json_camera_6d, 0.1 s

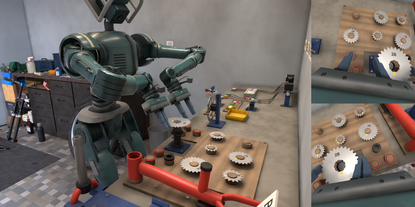R 44 90 912, 45 88 -13, -65 22 -73, 3. L 155 49 1028, 47 87 -11, -63 25 -73, 59. Base. Camera 469, -3 -96 -28
{"right": {"position": [0.044, 0.090, 0.912], "rotation": [0.614, -0.412, -0.674, -0.650, 0.222, -0.727], "gripper": 0.003}, "left": {"position": [0.155, 0.049, 1.028], "rotation": [0.609, -0.419, -0.673, -0.635, 0.250, -0.731], "gripper": 0.059}, "base": [0.000, 0.000, 0.000]}

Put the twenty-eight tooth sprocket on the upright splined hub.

{"right": {"position": [0.047, 0.091, 0.918], "rotation": [0.630, -0.418, -0.655, -0.616, 0.245, -0.749], "gripper": 0.007}, "left": {"position": [0.150, 0.052, 1.030], "rotation": [0.622, -0.424, -0.659, -0.622, 0.244, -0.744], "gripper": 0.062}, "base": [0.000, 0.000, 0.000]}
